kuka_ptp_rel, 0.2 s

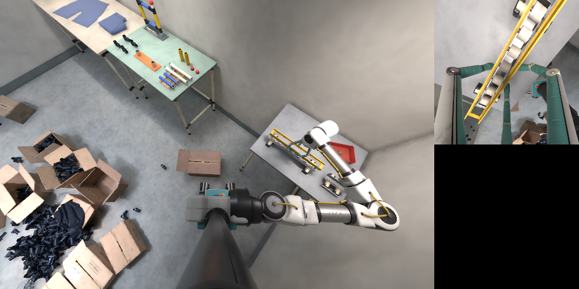R joints 80 97 -81 125 89 -87 -112, 373 -518 114, 1 -1 -100, -77 64 -1, 55, tips 0 -40 199, 27 17 199, -26 16 198. Torso joints 387. Base. Camera 46 -10 1026, 36 1 -93, 2 -100 -1

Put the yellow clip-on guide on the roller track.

PTP_REL {A1 -0.75, A2 0.01, A3 -0.53, A4 0.08, A5 -0.68, A6 1.11, A7 0.11}
GRIP(39.6)
